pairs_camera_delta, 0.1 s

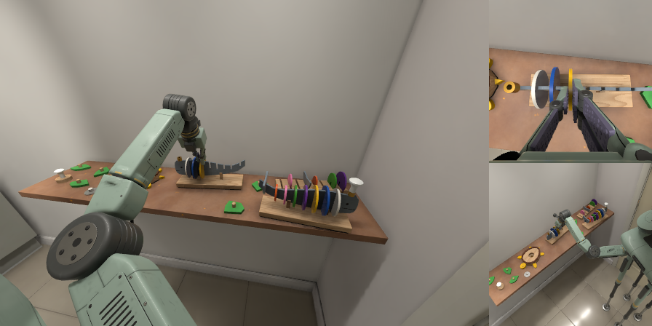R -179 -19 670, 2 58 82, 100 3 -5, 5. Base. Head 30 28. Camera 426, 0 -89 -46

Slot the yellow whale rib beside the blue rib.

position x=+0 y=+1 z=+0 rotation rx=+0.0 ry=-0.2 rz=+0.4 grip=+15 | base forward=+0 left=+0 turn_left=+0.0
